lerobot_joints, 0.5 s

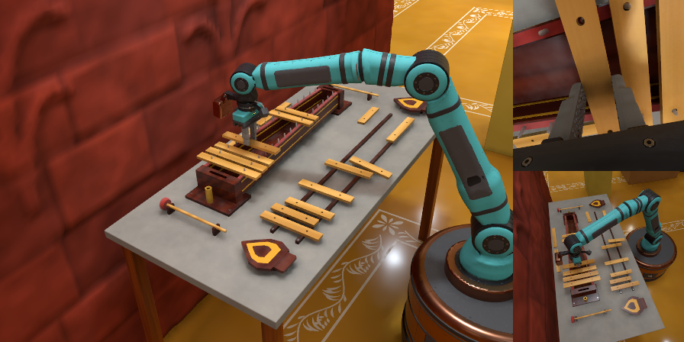R joints 11 23 77 0 80 19, 871 -155 889, 0 0 -100, 50 86 0, 29. Base. Camera 644 1367 1800, 11 -82 -56, -99 -10 -5
{"j1.pos": 10.8, "j2.pos": 23.0, "j3.pos": 77.1, "j4.pos": 0.0, "j5.pos": 79.8, "j6.pos": 19.4, "grip.pos": 26, "forward.pos": 0.0, "left.pos": 0.0, "turn_left.pos": 0.0}

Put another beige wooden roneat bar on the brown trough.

{"j1.pos": 11.0, "j2.pos": 23.5, "j3.pos": 78.8, "j4.pos": 0.3, "j5.pos": 78.1, "j6.pos": 19.2, "grip.pos": 0, "forward.pos": 0.2, "left.pos": 0.1, "turn_left.pos": 0.0}
